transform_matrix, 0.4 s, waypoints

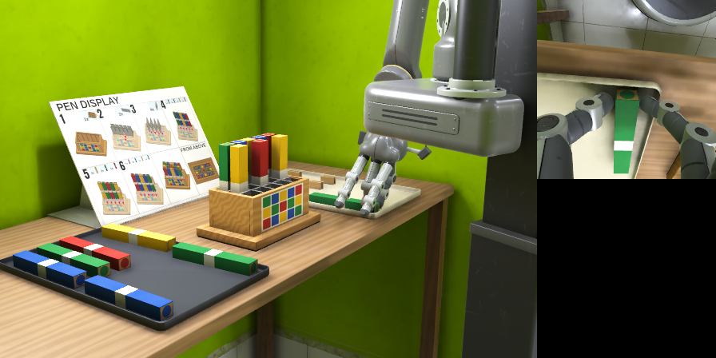R 411 -109 33, 11 10 -99, -41 91 4, 31, tips 0 -28 176, 30 125 157, 0 26 178, -30 125 157. Base. Camera -644 863 433, 82 -53 -24, -54 -84 0
matrix: -0.904 -0.413 0.110 0.411 -0.404 0.910 0.095 -0.109 -0.139 0.041 -0.989 0.033; gripper: 0.031; thumb: 0.000 -0.028 0.176; index: 0.030 0.125 0.157; middle: 0.000 0.026 0.178; ring: -0.030 0.125 0.157
base: 0.000 0.000 0.000

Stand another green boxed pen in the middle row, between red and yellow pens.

matrix: -0.904 -0.413 0.110 0.412 -0.404 0.910 0.095 -0.109 -0.139 0.041 -0.989 0.038; gripper: 0.010; thumb: 0.000 -0.022 0.175; index: 0.030 0.119 0.161; middle: 0.000 0.018 0.176; ring: -0.030 0.119 0.161
